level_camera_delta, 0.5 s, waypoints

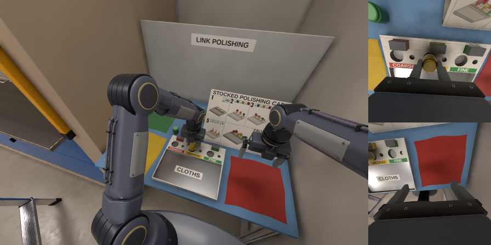R 271 495 278, 0 100 1, 95 0 -32, 110. L 43 646 452, 0 100 0, 95 0 -32, 37. Base. Camera 718, 0 73 69, 100 0 0

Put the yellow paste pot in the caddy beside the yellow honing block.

R500500500 L500505501500500501490
